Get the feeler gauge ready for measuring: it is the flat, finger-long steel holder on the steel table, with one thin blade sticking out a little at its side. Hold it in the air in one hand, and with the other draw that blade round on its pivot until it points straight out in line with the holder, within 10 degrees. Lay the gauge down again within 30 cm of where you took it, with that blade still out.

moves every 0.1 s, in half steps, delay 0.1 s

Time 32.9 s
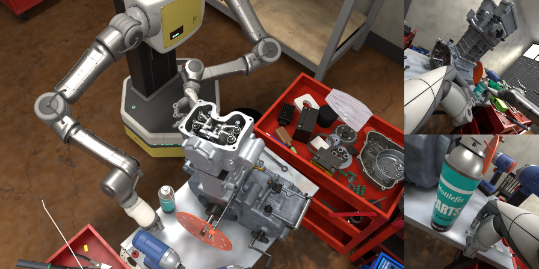C559 R460838366512599503569494428012t516530622i518570624m507547577r489544568e375779445 L478799442433530432430507571000t523452587i519448635m506453581r489457572e568805535

Rt500501500
hold
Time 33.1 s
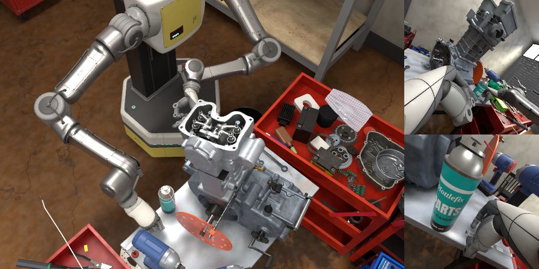C559 R460838366512599503569494428011t516531622i518570624m507547579r489543571e375779445 L478799442433530432430507571000t523452587i519448635m506453581r489457572e568805535

Rr500500501
Rm500500501
R500494504
R500488504
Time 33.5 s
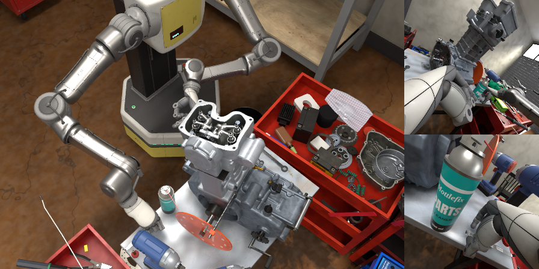C559 R460838366512599503569494428011t516531622i518570624m507547580r489543571e375779445 L478799442433530432430507571000t523452587i519448635m506453581r489457572e568805535

R500474504
R500458504498498504500
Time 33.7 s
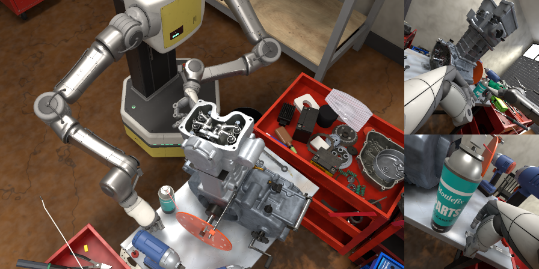C559 R460836366512599503569494428011t516531622i518570624m507547580r489543571e375777445 L478799442433530432430507571000t523452587i519448635m506453581r489457572e568805535

R486444504494496504500
R458432504486496496500
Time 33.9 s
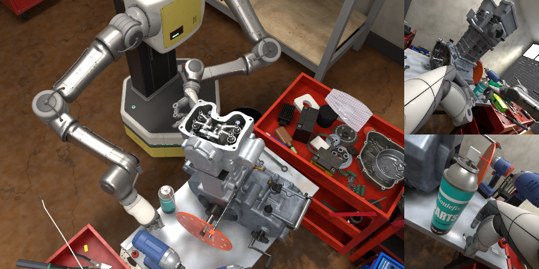C559 R459831366510599501570494429011t516531622i518570624m507547580r489543571e374773445 L478799442433530432430507571000t523452587i519448635m506453581r489457572e568805535

R434434508482496486500
R420444512478498478500e432466562
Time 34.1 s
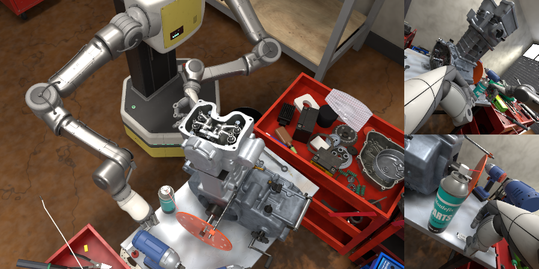C559 R453824366515599495571486431011t516531622i518570624m507547580r489543571e367765450 L478799442433530432430507571000t523452587i519448635m506453581r489457572e568805535

R418456510478498474500e434508570
R416464510478498474500e438538576
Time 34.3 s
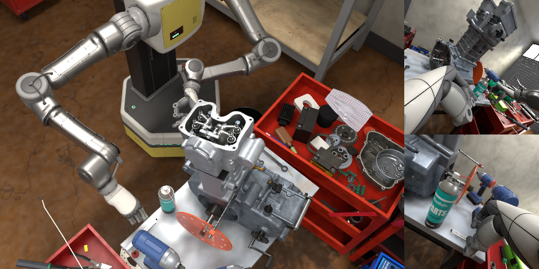C559 R445819367524596487570474433011t516531622i518570624m507547580r489543571e360766457 L478799442433530432430507571000t523452587i519448635m506453581r489457572e568805535

R428468506480500478500e454542564
R446478506486502484500 L500500502
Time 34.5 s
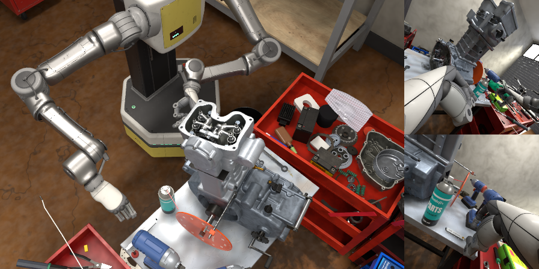C559 R437815367532593480567463436011t516531622i518570624m507547580r489543571e354770465 L478799442433530432430507571000t523452587i519448635m506453581r489457572e568805535

R470486504492500492500
hold
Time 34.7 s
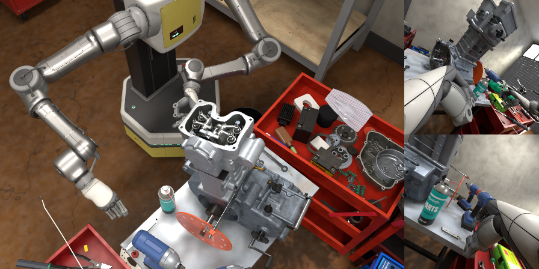C559 R434814367535591477566459437011t516531622i518570624m507547580r489543571e352773468 L478799442433530432430507571000t523452587i519448635m506453581r489457572e568805535

R498496502500500500500
R500498502
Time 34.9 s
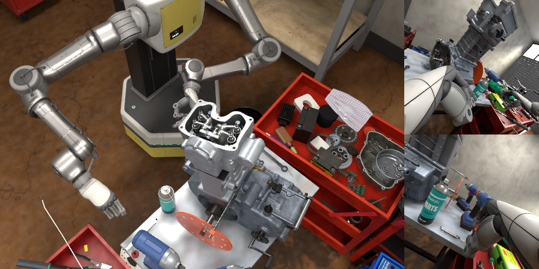C559 R434814367535591477566458437011t516531622i518570624m507547580r489543571e352773468 L478799442433530432430507571000t523452587i519448635m506453581r489457572e568805535

hold
hold
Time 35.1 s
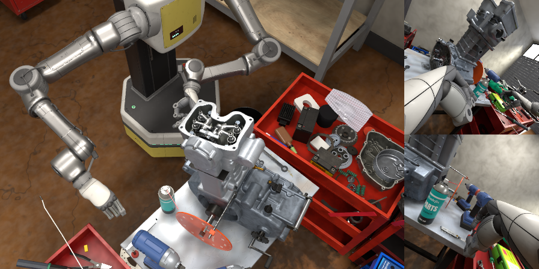C559 R433814367535591477566459437011t516531622i518570624m507547580r489543571e352773468 L478799442433530432430507571000t523452587i519448635m506453581r489457572e568805535

hold
R500496502
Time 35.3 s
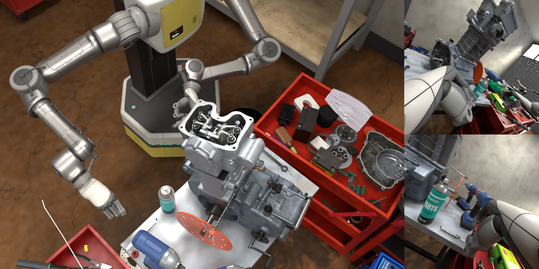C559 R433814367535591477566459437011t516531622i518570624m507547580r489543571e352773468 L478799442433530432430507571000t523452587i519448635m506453581r489457572e568805535

hold
hold
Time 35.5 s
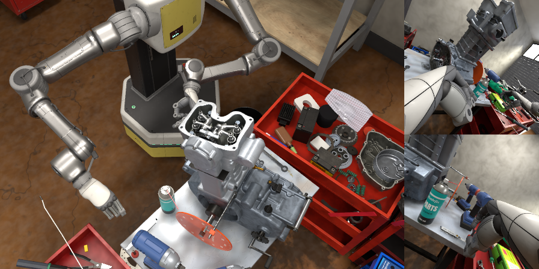C559 R433814367535591477566459437011t516531622i518570624m507547580r489543571e352773468 L478799442433530432430507571000t523452587i519448635m506453581r489457572e568805535

done
